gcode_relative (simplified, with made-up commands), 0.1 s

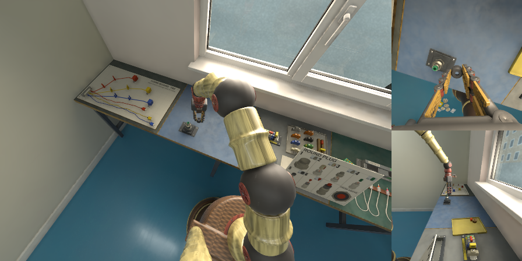R 557 434 157, 0 -1 -100, 41 -91 1, 31. Camera 38 225 1050, 42 19 -89, 41 -91 0

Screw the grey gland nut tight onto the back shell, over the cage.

G91 G1 X-7.6 Y17.9 Z-2.3 A0.1 B-0.1 C2.9 S21.9
